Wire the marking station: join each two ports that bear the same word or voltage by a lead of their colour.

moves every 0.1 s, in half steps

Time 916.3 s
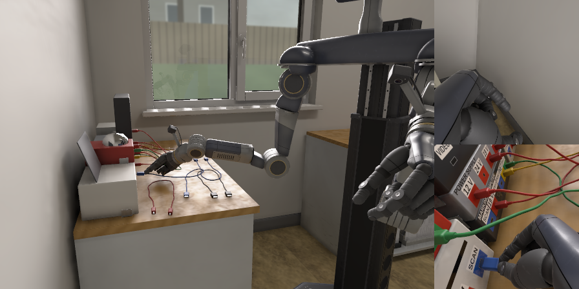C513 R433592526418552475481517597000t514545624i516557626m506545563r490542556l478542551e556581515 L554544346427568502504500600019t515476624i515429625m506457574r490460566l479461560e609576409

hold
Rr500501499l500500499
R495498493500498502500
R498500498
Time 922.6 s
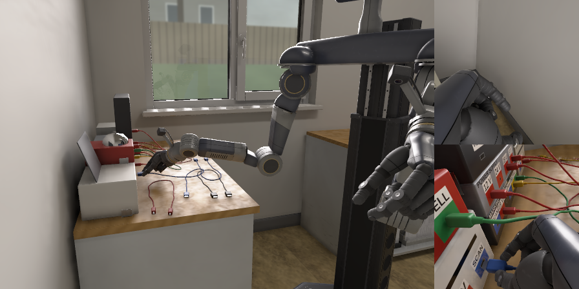C513 R430592526427567486479498598004t513533624i516559625m507545562r490543556l478542551e548579516 L554544346427568502504500600019t515476624i515429625m506457574r490460566l479461560e609576409

R493498495482506496500e481494509
R493500495484504496500e481494509
R491500495490502499500
hold
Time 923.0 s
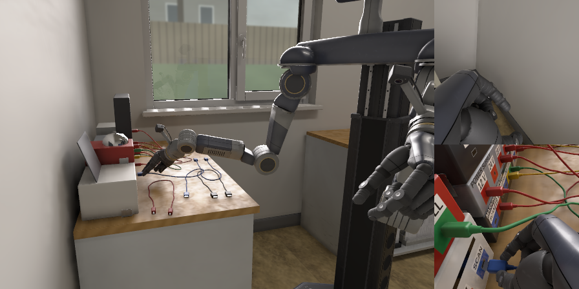C513 R429593526428567482483509598004t511533623i516559625m507545562r490543556l478542551e546578517 L555544346427568503504500600019t515476624i515429625m506457574r490460566l479461560e608576409

hold
hold
R495498495
R498498498500500500500
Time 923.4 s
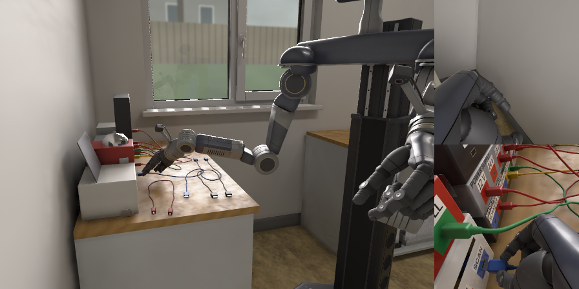C513 R429592526428567482484509598004t511533623i516559625m507545562r490543556l478542551e546578517 L555544345427568503504500600019t515476624i515429625m506457574r490460566l479461560e608576409

R500500500
R502498498
hold
hold
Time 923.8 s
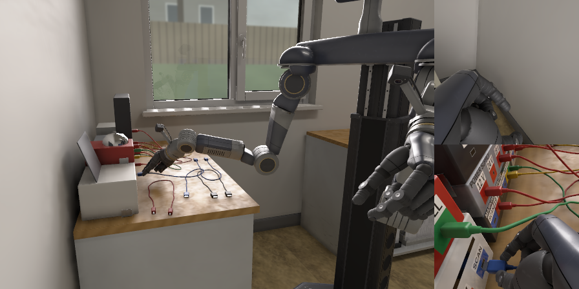C513 R430592526428567482484509598004t512533624i516559625m507545562r490543556l478542551e546578517 L554544345427568502504500600019t515476624i515429625m506457574r490460566l479461560e608576409

R500498500
hold
hold
R502498500500500502500
R504498503
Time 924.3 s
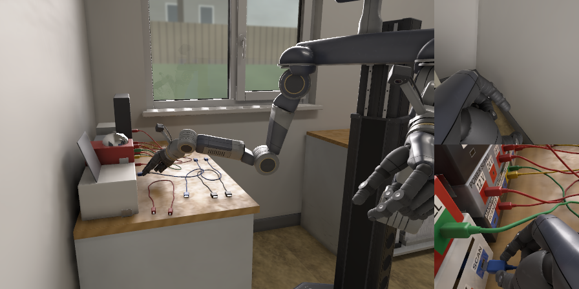C513 R430592526428567482484509598004t512533624i516559625m507545562r490543556l478542551e546579517 L554544345427568502504500600019t515476624i515429625m506457574r490460566l479461560e608576409

R506498503
R508498503
R510500503
R510498503
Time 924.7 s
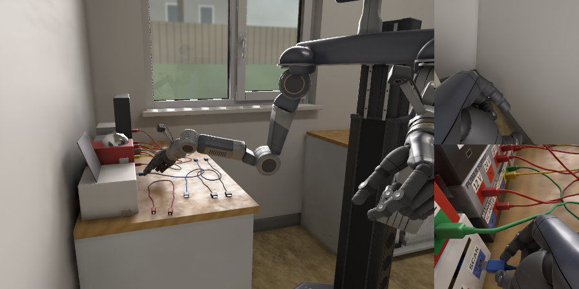C513 R431593526428567482484509598004t513533624i516559625m507545562r490543556l478542551e547579517 L554544345427568502504500600019t515476624i515429625m506457574r490460566l479461560e608576409

R506498501
hold
hold
R500496500502504502500
R500494498504508503500
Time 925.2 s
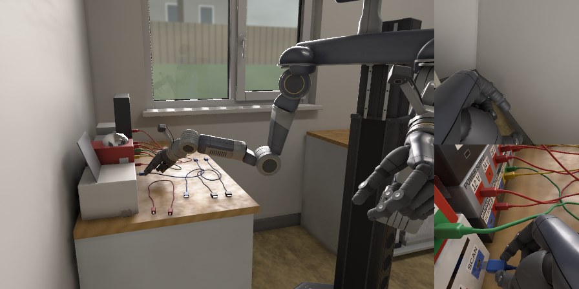C513 R431592526427566483485508599004t513533624i516559625m507545562r490543556l478542551e548579517 L554544346427568502504500600019t515476624i515429625m506457574r490460566l479461560e608576409

R499494496504508503500
R496496497
R494500499
R494502499
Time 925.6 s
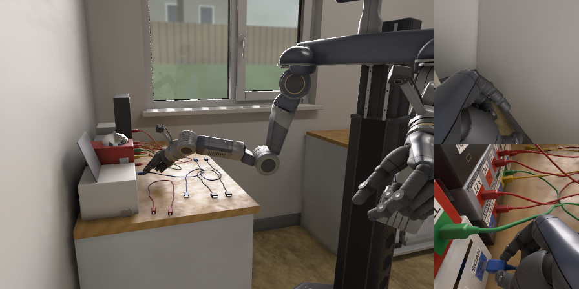C513 R430592526426566487488506599004t513533624i516559625m507545562r490543556l478542551e546579517 L554544345427568502504500600019t515476624i515429625m506457574r490460566l479461560e608576409

R494500497498502500500
R494498497494504499500
R495498495488506498500
R493498495484506498500
